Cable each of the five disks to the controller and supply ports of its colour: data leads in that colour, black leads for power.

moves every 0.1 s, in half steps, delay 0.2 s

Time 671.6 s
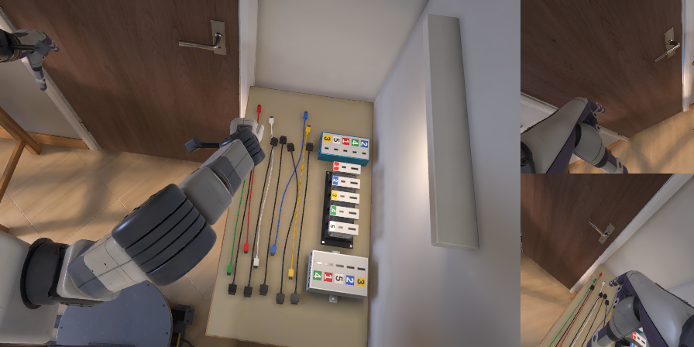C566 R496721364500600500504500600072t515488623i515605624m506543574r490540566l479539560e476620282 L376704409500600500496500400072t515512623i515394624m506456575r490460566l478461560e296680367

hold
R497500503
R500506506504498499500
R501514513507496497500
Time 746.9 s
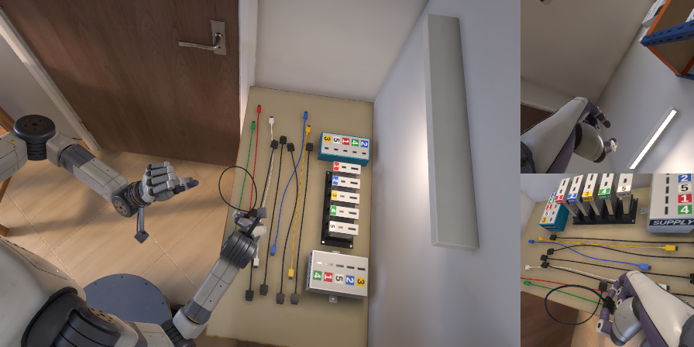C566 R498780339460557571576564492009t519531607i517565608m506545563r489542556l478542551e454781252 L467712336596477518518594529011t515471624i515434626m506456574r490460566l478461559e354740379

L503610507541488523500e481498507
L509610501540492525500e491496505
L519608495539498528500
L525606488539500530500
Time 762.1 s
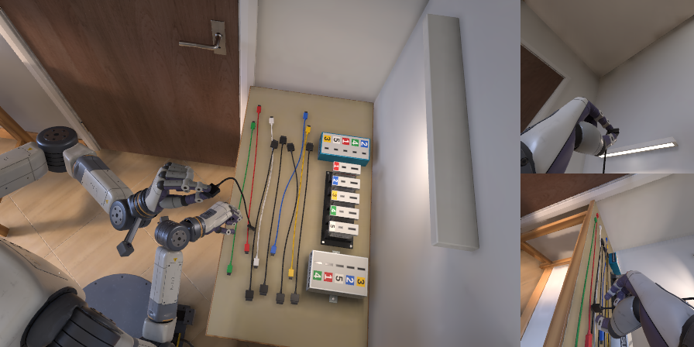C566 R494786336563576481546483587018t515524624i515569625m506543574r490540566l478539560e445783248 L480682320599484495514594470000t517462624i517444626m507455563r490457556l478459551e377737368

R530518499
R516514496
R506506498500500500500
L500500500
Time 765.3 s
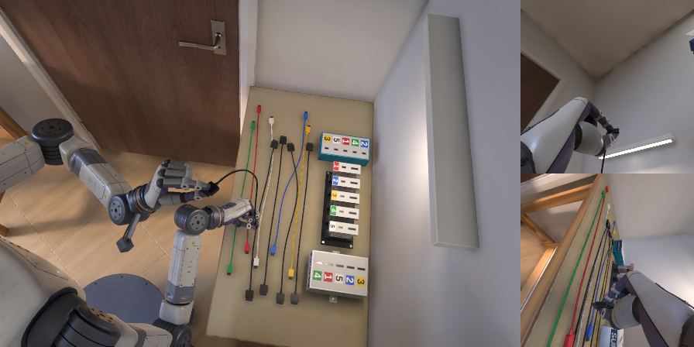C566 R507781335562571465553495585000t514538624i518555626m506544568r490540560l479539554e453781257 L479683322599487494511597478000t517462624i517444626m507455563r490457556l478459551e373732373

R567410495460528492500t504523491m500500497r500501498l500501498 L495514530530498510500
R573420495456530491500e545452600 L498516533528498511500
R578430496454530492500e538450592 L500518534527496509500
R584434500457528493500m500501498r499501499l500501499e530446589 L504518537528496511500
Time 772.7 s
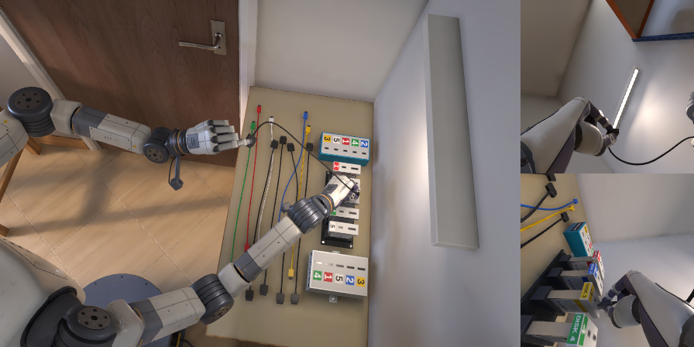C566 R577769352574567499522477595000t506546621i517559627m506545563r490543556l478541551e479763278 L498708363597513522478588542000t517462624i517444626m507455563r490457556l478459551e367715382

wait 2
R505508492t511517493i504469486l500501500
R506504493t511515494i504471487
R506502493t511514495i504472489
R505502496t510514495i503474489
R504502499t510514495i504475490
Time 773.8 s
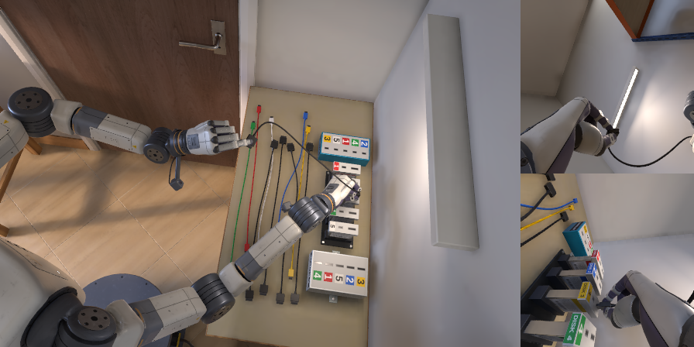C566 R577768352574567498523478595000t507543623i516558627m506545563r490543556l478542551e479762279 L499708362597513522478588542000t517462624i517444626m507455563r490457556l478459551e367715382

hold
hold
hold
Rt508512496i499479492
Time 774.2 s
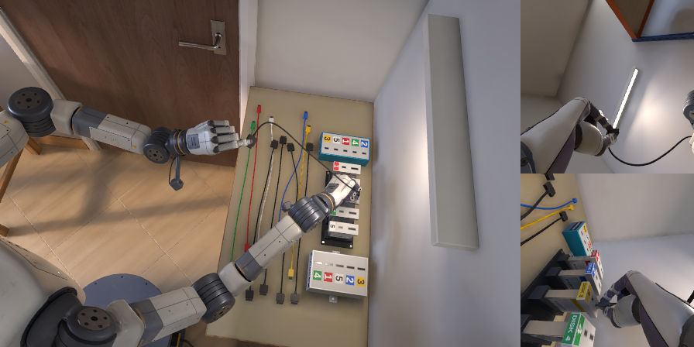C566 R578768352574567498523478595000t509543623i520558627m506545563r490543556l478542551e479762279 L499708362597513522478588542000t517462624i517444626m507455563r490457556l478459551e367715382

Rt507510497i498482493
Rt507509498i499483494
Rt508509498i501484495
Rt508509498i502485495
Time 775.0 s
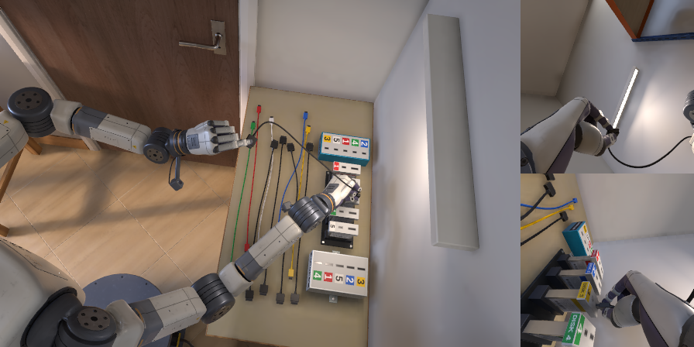C566 R577768352574567498523478595000t508540624i516557627m506545563r490543556l478542551e479762279 L499708362597513522478588542000t517462624i517444626m507455563r490457556l478459551e367715382

Rm500500501l501499500
Rr500500501
hold
Rl500500501
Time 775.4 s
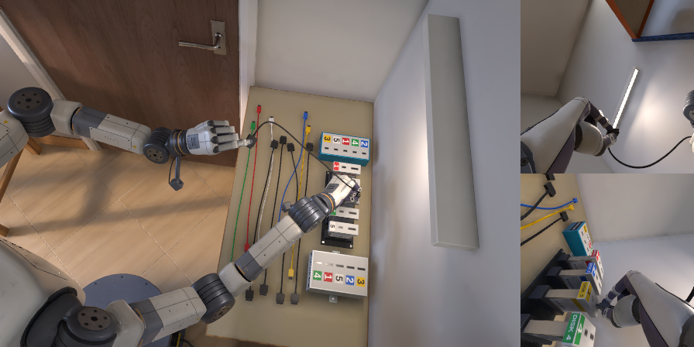C566 R577768352574567498523478595000t509539624i516557627m506545563r490543556l478541551e479762279 L499708362597513522478588542000t517462624i517444626m507455563r490457556l478459551e367715382

R502506499498502501500t507512497i502485495
R503506501498506501500r500500499
R501506502500510500500i503485495m500500499l500500499e485502523
R501506502500510500500
R501508502501510502500
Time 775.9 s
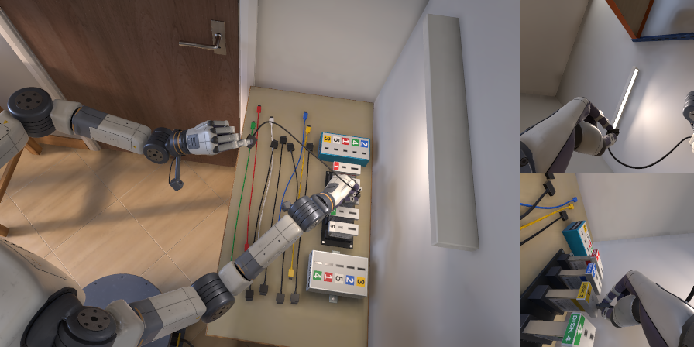C566 R577768352574567496525479595000t509539624i516556627m506545564r490543557l478541552e478762281 L499708362597513522478588542000t517462624i517444626m507455563r490457556l478459551e367715382

R502508499499510503500
R502508499
R502510499498504501500
R502510499498500501500
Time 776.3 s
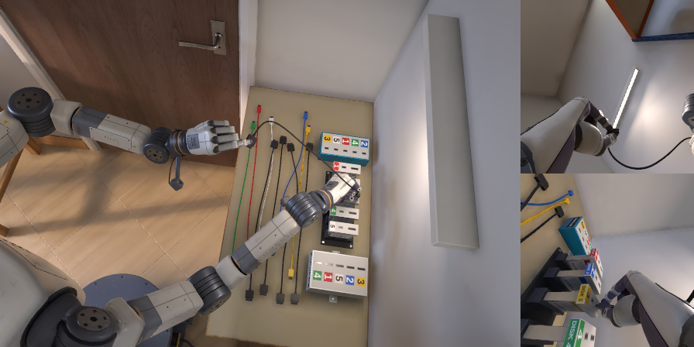C566 R577768352573567491531478593000t509540624i517557627m506545563r490543556l478541551e476762284 L499708362597513522478588542000t517462624i517444626m507455563r490457556l478459551e367715382

R501510497500496500500
hold
hold
R502510499499498503500
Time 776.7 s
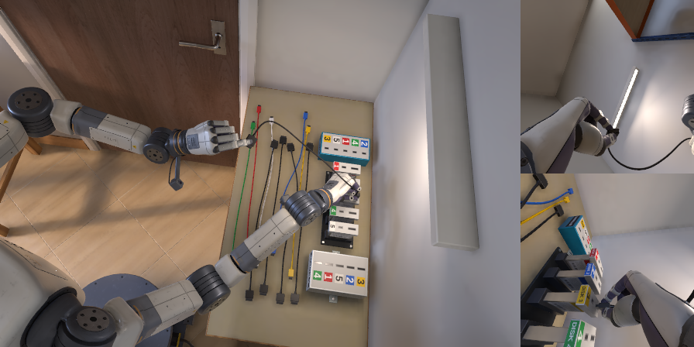C566 R577768352574567492530478593000t509540624i517557627m506545563r490543556l478541551e476763283 L498708362597513522478588542000t517462624i517444626m507455563r490457556l478459551e367715382

hold
hold
hold
R502506499t508515495i502481493
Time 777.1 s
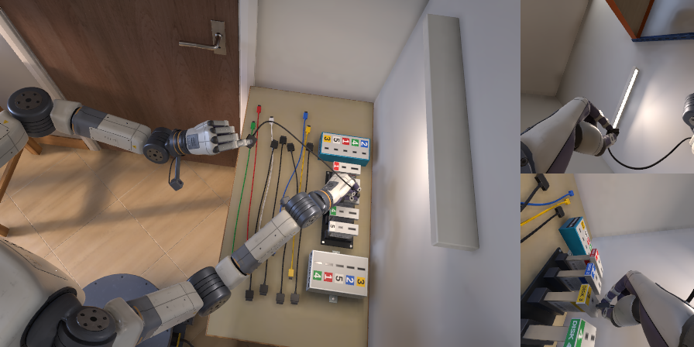C566 R577768352574567493529478593000t509540624i517557627m506545563r490543556l478541551e477762283 L498708362597513522478588542000t517462624i517444626m507455563r490457556l478459551e367715382

R500504500t508516495
R500502500i502480492
R498502501
hold
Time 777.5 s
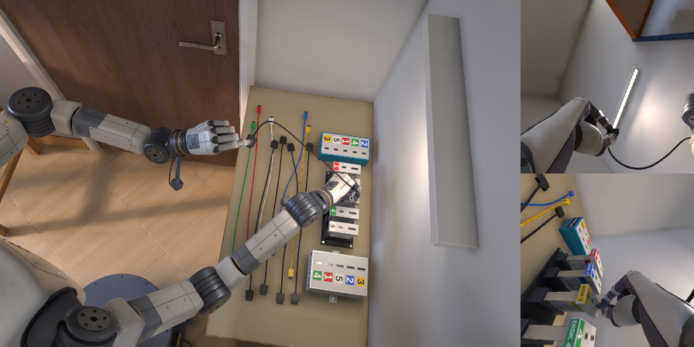C566 R577768353574567493529478593000t509540624i518556627m506545563r490543556l478541551e477762283 L499708362597513522478588542000t517462624i517444626m507455563r490457556l478459551e367715382

R496502500
hold
R497504499
R500506500
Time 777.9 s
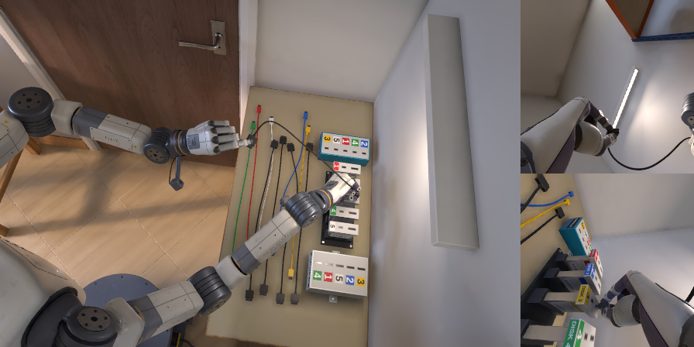C566 R577767353574567492529478593000t509540624i519556627m506545563r490543556l478541551e476763283 L499708362597513522478588542000t517462624i517444626m507455563r490457556l478459551e367715382

R502508499
R504510499
R503512497
R503512497
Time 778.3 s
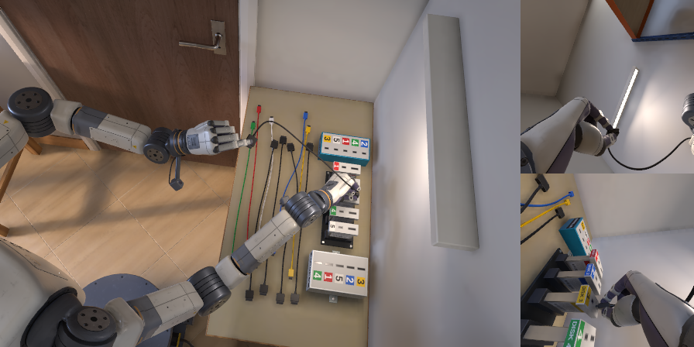C566 R577768353574567493529478593000t509540624i519556627m506545563r490543556l478541551e476762283 L498708362597513522478588542000t517462624i517444626m507455563r490457556l478459551e367715382

R503514497
hold
hold
hold
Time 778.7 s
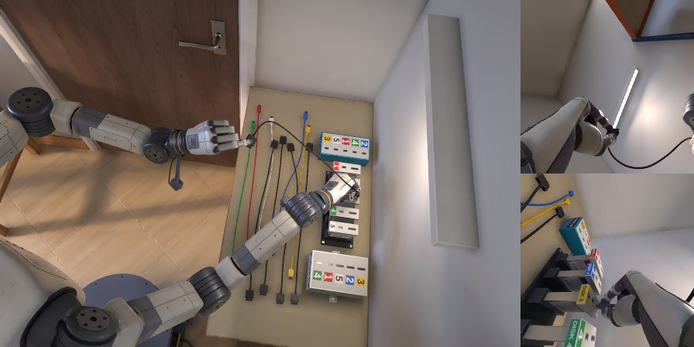C566 R577768353574567493529478593000t509541624i519556627m506545563r490543556l478541551e476763283 L498708362597513522478588542000t517462624i517444626m507455563r490457556l478459551e367715382

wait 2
R504508499t507513496i500483494
R504504499t507511497i500484495
R503504497504502500500t507510497i500486495
R501506497513504499500
R501506497516504498500t507511497
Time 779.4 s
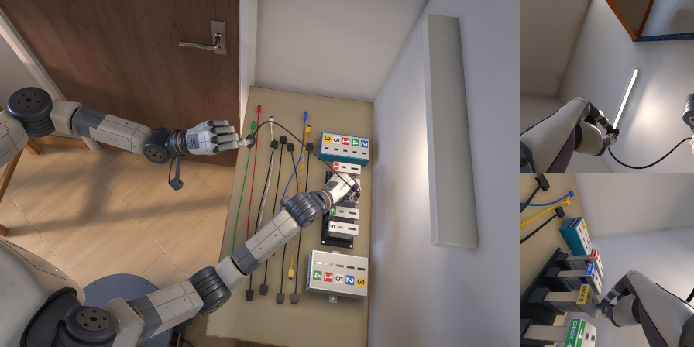C566 R577768353573567493529478593000t509540624i516557627m506545563r490543556l478541551e476763283 L498708362597513522478588542000t517462624i517444626m507455563r490457556l478459551e367715382

R503508497516504498500i502489497m500500501r500500501l501500501
R502508495516504498500t508512497
R502510495517504500500t507512497m500500502
R503510497517504500500i501490497r500499501l500500501
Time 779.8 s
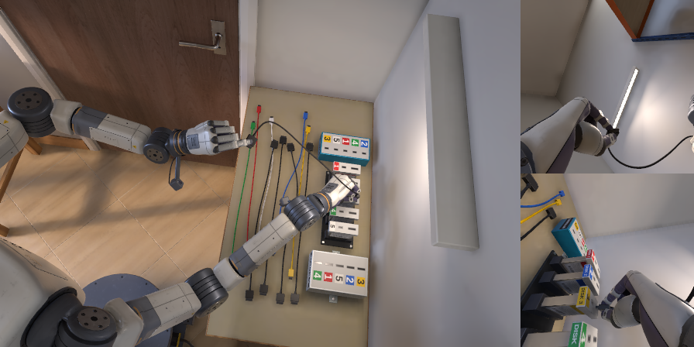C566 R577768352575566498531467589000t508537625i516554626m506545563r490543556l478541551e474765282 L499708362597513522478588542000t517462624i517444626m507455563r490457556l478459551e367715382

R501510497517504500500
hold
Rm500500501r500500501
R503508501500500500500i502490497l501499501
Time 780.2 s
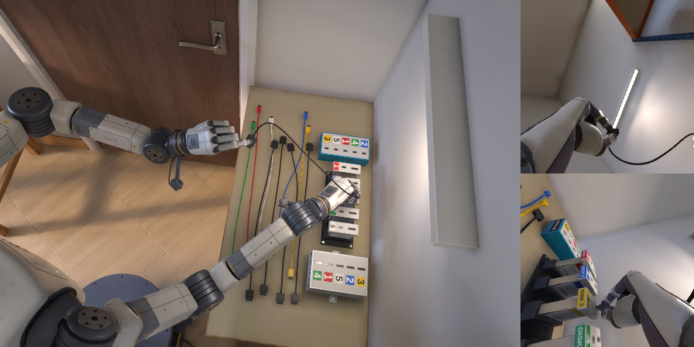C566 R577768352575566504533457584000t508537625i516554626m506545565r490542558l478541552e471767281 L498708362597513522478588542000t517462624i517444626m507455563r490457556l478459551e367715382

hold
hold
hold
R503504501t507513497i501489496m500500501
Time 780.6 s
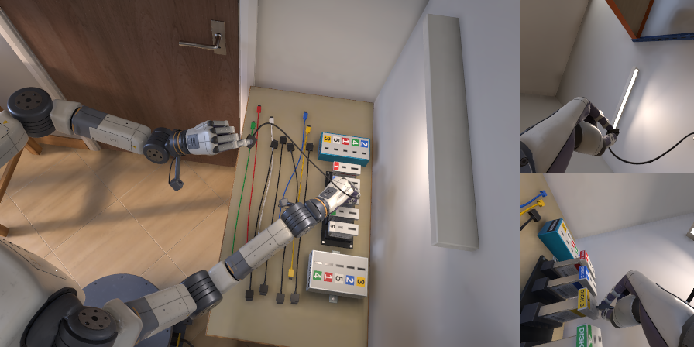C566 R577768352576565504533456584000t508538625i517554626m506545565r490542558l479540553e471767281 L498708362597513522478588542000t517462624i517444626m507455563r490457556l478459551e367715382

R503500501t508518495i502483494
R501498504494502500500t508522493i503479492m500500499r500500499l500501499
R501498504489504500500t509523492m500500498r499501498
R500498504485506499500m500500497l500501498
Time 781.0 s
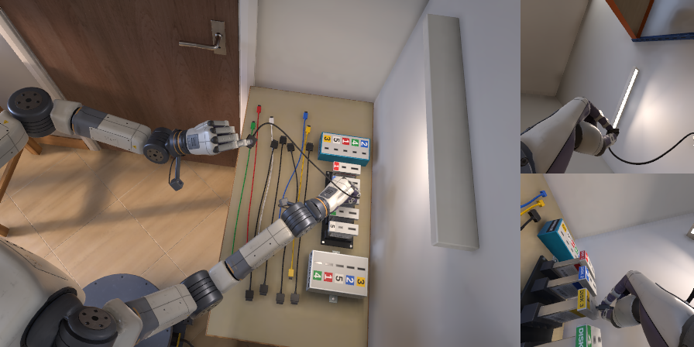C566 R577768352576565503533457584000t508537625i516553626m506545566r490542558l479541553e471767282 L499708362597513522478588542000t517462624i517444626m507455563r490457556l478459551e367715382

R500498504487506499500i503480492
R501498502491504499500
R502498499496502500500
hold
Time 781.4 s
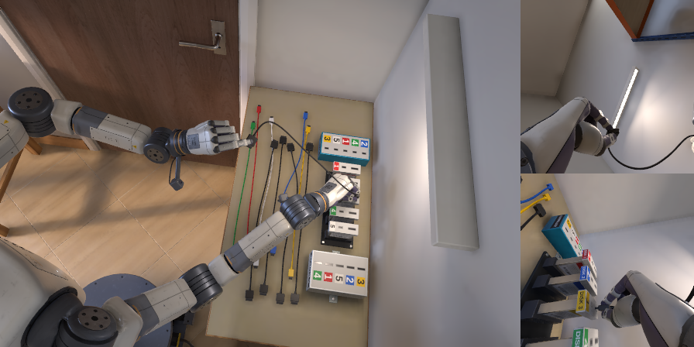C566 R577767353576565495536465586000t507537625i516553626m506545563r489543557l478542551e471765286 L499708362597513522478588542000t517462624i517444626m507455563r490457556l478459551e367715382

hold
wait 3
R500498500
R499496503502506499500
R497496503504510499500
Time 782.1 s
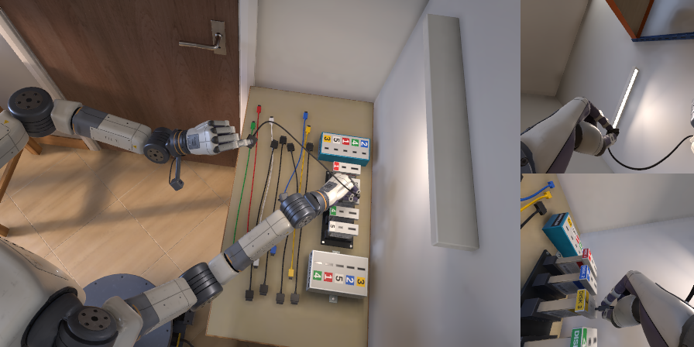C566 R577767353576565494537465586000t507537625i516553626m506545563r489543557l478542551e471765286 L499708362597513522478588542000t517462624i517444626m507455563r490457556l478459551e367715382

R496500506503512497500e490500513
R498500505503512497500
R499500503503512497500e493500509
R499498503504510499500
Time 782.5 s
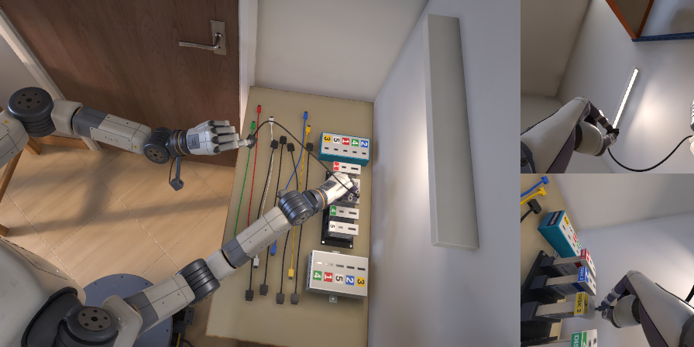C566 R577767353576564490542463583000t507537625i516553626m506545563r489543557l478542551e469765289 L499708362597513522478588542000t517462624i517444626m507455563r490457556l478459551e367715382

hold
R498500501500504500500
R500502500500502500500
R500500500
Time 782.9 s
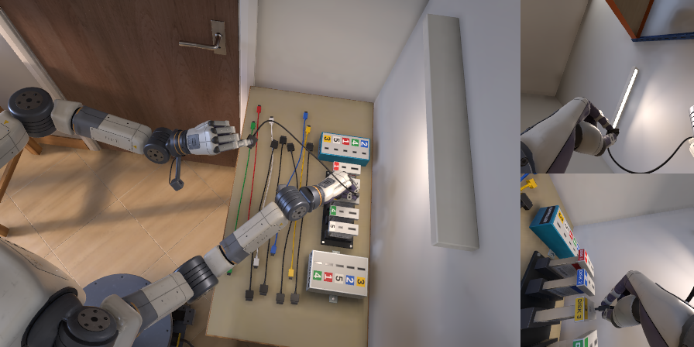C566 R577766354576564487546461580000t507537625i516553626m506545563r489543557l478542551e467765291 L499708362597513522478588542000t517462624i517444626m507455563r490457556l478459551e367715382

hold
hold
hold
R501500502497498503500e515498488
R503500501495496508500e528494483
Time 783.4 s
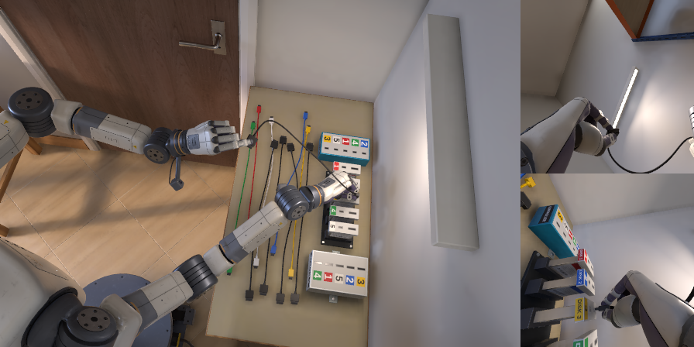C566 R577766353576564487546461580000t507537625i516553626m506545563r489543557l478542551e467765291 L499708362597513522478588542000t517462624i517444626m507455563r490457556l478459551e367715382

R504500499494494511500
R502500499494494511500
R501500502494496507500
R501500502497498503500
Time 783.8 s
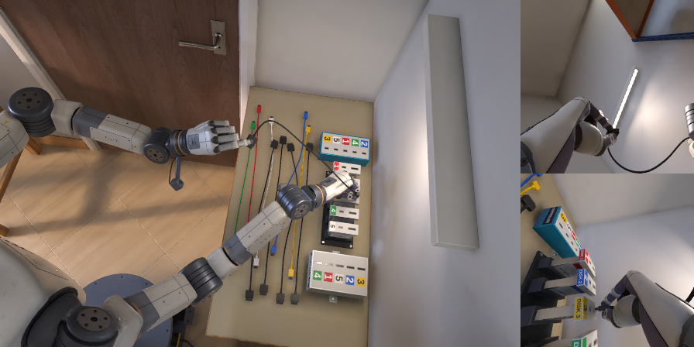C566 R577767353573567487546467582000t507537625i516553626m506545563r489543557l478542551e472763288 L499708362597513522478588542000t517462624i517444626m507455563r490457556l478459551e367715382

R500502500
R501502497
R501504497
R500504500
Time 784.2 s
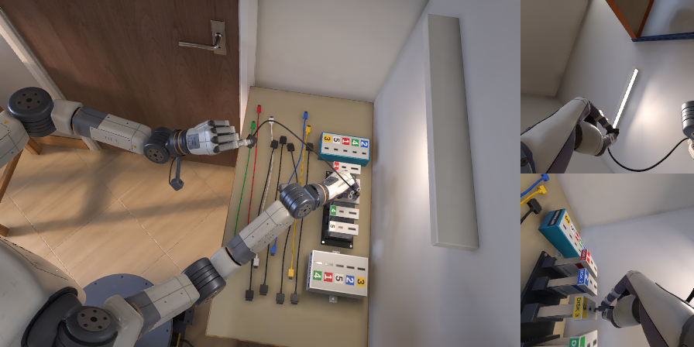C566 R577767354571569486546469584000t507537625i516553626m506545563r489543557l478542551e473763288 L499708362597513522478588542000t517462624i517444626m507455563r490457556l478459551e367715382

R500506500
R500506500
R502508499
R502510499
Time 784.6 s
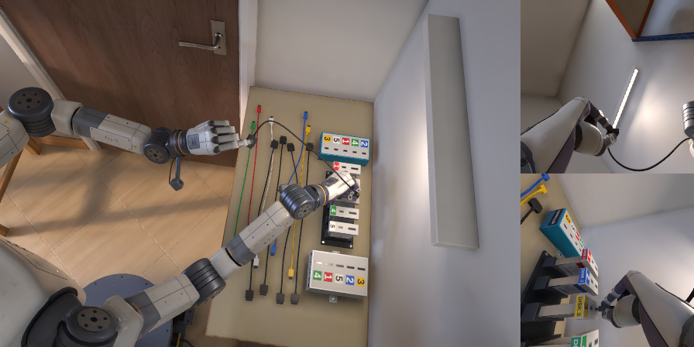C566 R577768354572569486546469583000t507538625i516553626m506545563r489543557l478542551e473763288 L499708362597513522478588542000t517462624i517444626m507455563r490457556l478459551e367715382

R501512497
R501512497
hold
hold
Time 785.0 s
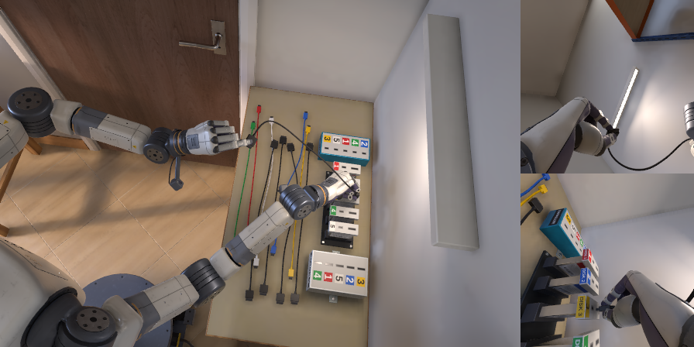C566 R577768354572568487545469583000t506538624i516553626m506545563r489543557l478542551e472763288 L498708362597513522478588542000t517462624i517444626m507455563r490457556l478459551e367715382

hold
hold
hold
R503512497t511528489i505474488r500500499
Rt511530488i505473487
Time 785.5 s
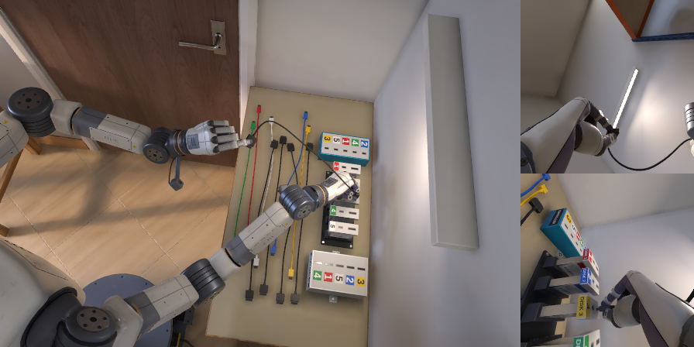C566 R577768354572568487545468583000t506538624i516553626m506545563r489543557l478542551e472763288 L498708362597513522478588542000t517462624i517444626m507455563r490457556l478459551e367716382

R502516495t512530488
R504518494i505472486
R504520494
R506522493
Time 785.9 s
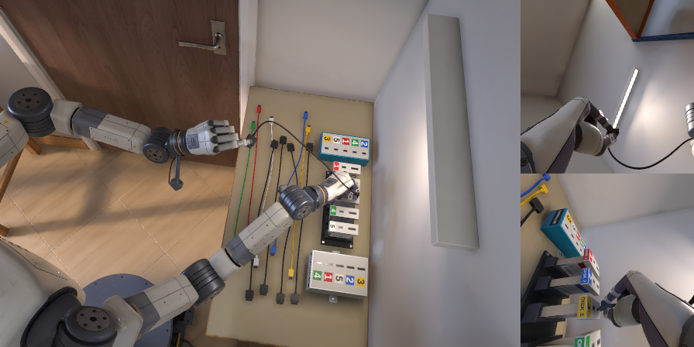C566 R577768354572568487545468583000t505541623i517554626m506545563r490543556l478542551e472763288 L498708362597513522478588542000t517462624i517444626m507455563r490457556l478459551e367715382

R506522493
R508524493
hold
hold
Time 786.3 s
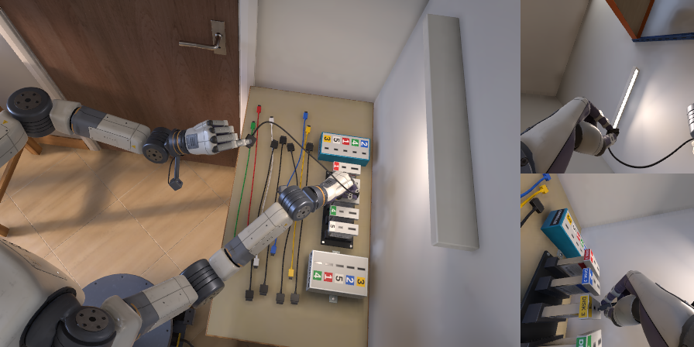C566 R577769354572568487545468583000t505542623i517555627m506545563r490543556l478542551e472763288 L498708362597513522478588542000t517462624i517444626m507455563r490457556l478459551e367715382

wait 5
R508522493497504503500
R510522492497506503500
R509522490499506503500t513525490i505471486
R509522490499506503500
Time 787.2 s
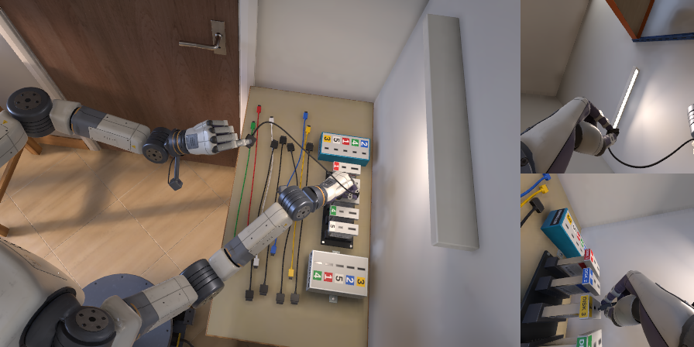C566 R577769354572568486546468583000t504543623i517555627m506545563r490543556l478542551e472763289 L498708362597513522478588542000t517462624i517444626m507455563r490457556l478459551e367716382

R509522490497508503500
R509522490498508505500
R508522488497508503500
R510522487497508503500e505498496
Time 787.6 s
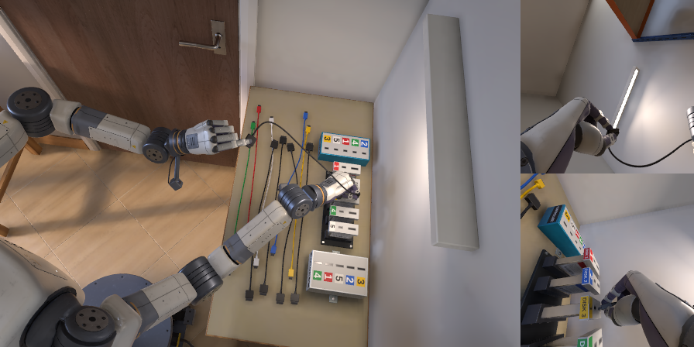C566 R577769354572568483549468581000t504543623i517556627m506545563r490543556l478542551e471763290 L498708362597513522478588542000t517462624i517444626m507455563r490457556l478459551e367715382

hold
hold
hold
hold
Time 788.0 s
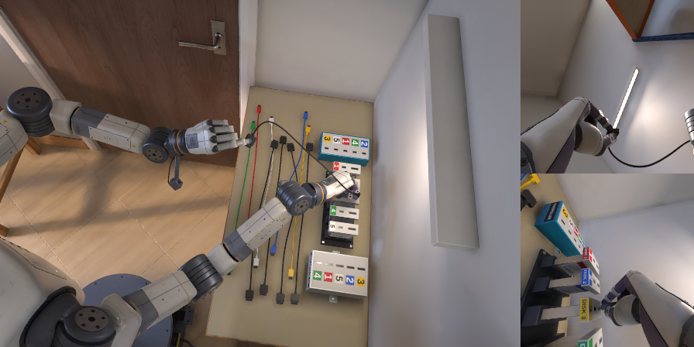C566 R577769354571568481552468579000t504544623i516556627m506545563r490543556l478542551e471762291 L498708362597513522478588542000t517462624i517444626m507455563r490457556l478459551e367715382

hold
R509522486501502502500 Lt502489496i501512495
R509522486504502500500 Lt501500500i500501500
R507522484507502502500 Lt500502500i500499500
R507522484509502501500 Lt500501500
R508522486508502499500
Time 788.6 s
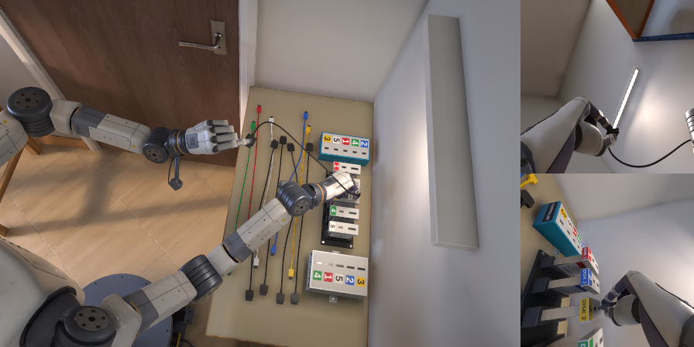C566 R577769353571568483552465578000t504544623i516556627m506545563r490543556l478542551e471763290 L498708362597513522478588542000t517464625i517443626m507455563r490457556l478459551e367715382

R508522486506502500500e503510480
R508522486507502502500e508508476
R508520486507502502500e508508476 Lt499498500
hold
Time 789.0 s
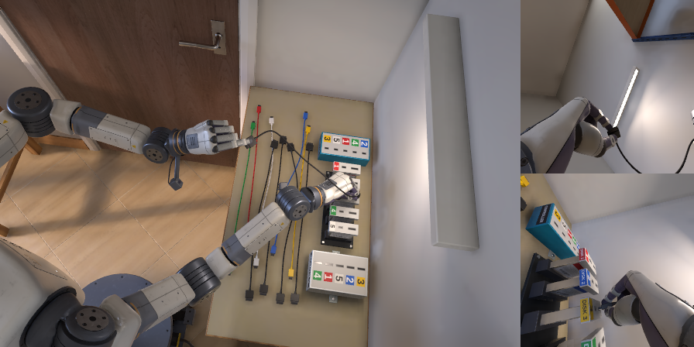C566 R577769353573568488551458575000t504544623i516556627m506545563r490543556l478542551e471765287 L498708362597513522478588542001t517465625i517442626m507455563r490457556l478459551e367715382

R508522488 Lt499498499
Lt500498499
hold
hold
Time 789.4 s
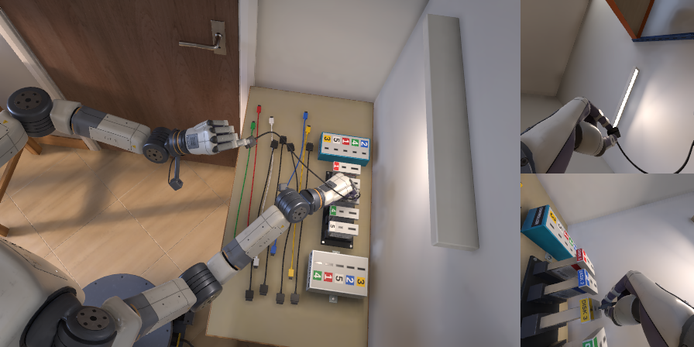C566 R577769353573568491551455574000t504544623i516556627m506545563r490543556l478542551e471765286 L498708362597513522478588542001t516464625i517442626m507455563r490457556l478459551e367715382

Li501502499
hold
L508504499
L510504498
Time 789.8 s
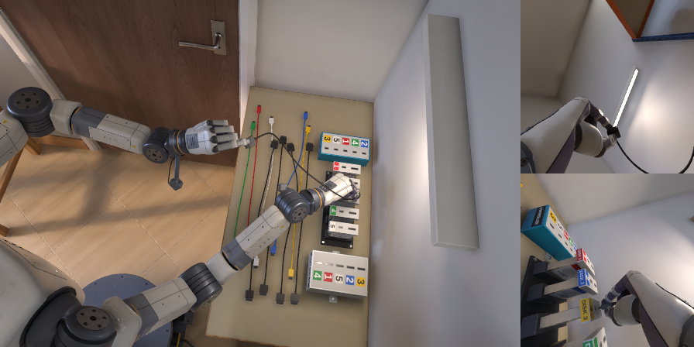C566 R577769353573568491551455574000t504544623i516556627m506545563r490543556l478542551e471765286 L498708362597513522478588542000t516464624i517442626m507455563r490457556l478459551e367715382

Li500502499
Lt499494498i499507498m500502511r500503510l501502508
Lt500487496i500513496m500502508r500503507l501502506
Lt501480493i502519492m500500503r500501503l500500502
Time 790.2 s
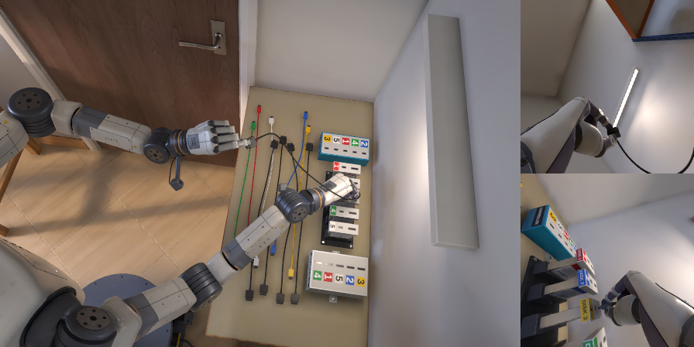C566 R577769353573568491551455574000t504544623i516556627m506545563r490543556l478542551e471765286 L499708362597513522478588542000t516464624i518443625m507455563r490457556l478459551e368716382

Lm500500497r500500497l500500498
Lt502484494i503515493l501499498
Lt501489496i502511496m500500497r500500497l501499498
Lt501491497i502509497m500500497l500499498
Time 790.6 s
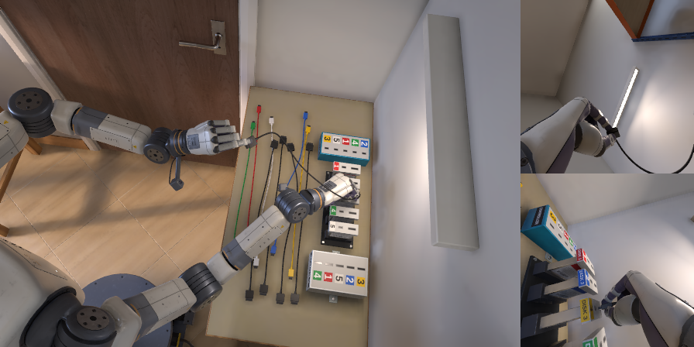C566 R577769353573568491551455574000t504544623i516556627m506545563r490543556l478542551e471765286 L499708362597513522478588542000t515463624i516444625m507456568r490459561l478460555e368716382

Rt513527488i506466483 Lm500500497r500499497l500500498
Rt515536480i509457474 Li501509497m500500497l500500498
Rt515538478i509456472 Lt501492497i501508497m500499498l500499498
R506522489i509455472 Lt501493498i501507498r499499499
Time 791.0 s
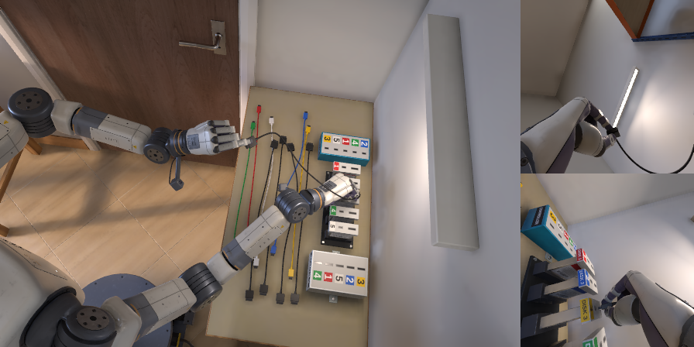C566 R577769353573568491551455574000t504544623i517556627m506545563r490543556l478542551e471765286 L499708362597513522478588542000t515463624i517444625m507457565r490459558l479459553e368716382

R506522489 Lt500494498
R508524486 Lt500491497i501509497
R508526486
R509530484 Lt501492497i501508497r500499499
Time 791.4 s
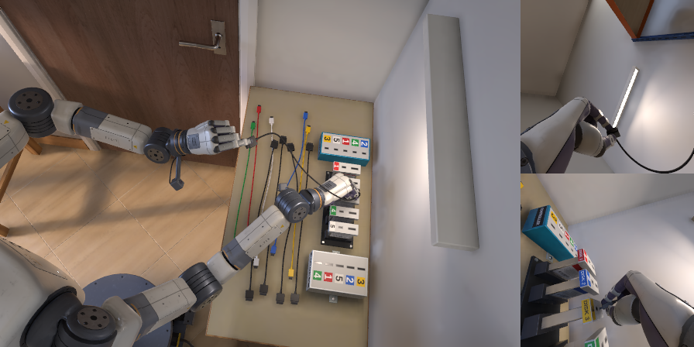C566 R577770353573568491551455574000t503547621i517556627m506545563r490543556l478542551e471765286 L499709362597513522478588542000t515463624i517443625m507456563r490458556l478458551e368716382

R509532484 Lt501493498i501507498
R511534483 Lr500499500
R511536483 Lt501489497i502510497
R511538483 Lt501490497
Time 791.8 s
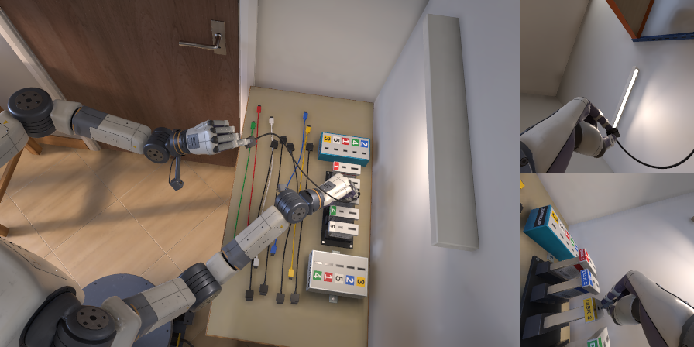C566 R577770353573567491551455573000t502549620i517557627m506545563r490543556l478542551e470766286 L498708362597513522478588542000t515463624i516444625m507456563r490457556l478458551e368715382

R512540482t518531482 Lt501492498i501507497
Lt500495499i500505498
R512538482 Lt501496499i500504499m500500501r500501501l501501501
Lt500497499i500503499m500500503r500501502l501501502
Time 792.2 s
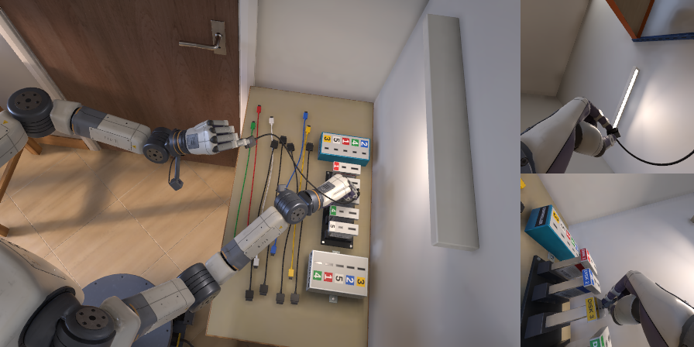C566 R577771353574567491550454573000t501551619i517557627m506546562r490543556l478542551e470766285 L498708362597513522478588542000t515463624i517444625m507456563r490457556l478458551e368715382

R512538482 Li500503499r500501503l501501503
Lt500498499i500502499m500501504r500501503
Lr500501503l500501503
Lt501495499i501504499
